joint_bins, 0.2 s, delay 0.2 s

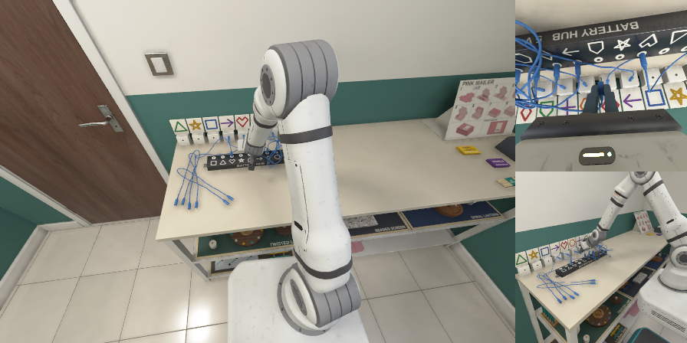R joints -14 30 121 25 -20 -13, 656 120 104, 74 4 -67, -2 100 3, 10. Torso joints 519. Base. Camera 1 143 687, 64 -6 -76, -9 -100 0

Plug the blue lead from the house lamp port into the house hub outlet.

128 129 128 127 127 129 0 128 128 128 128
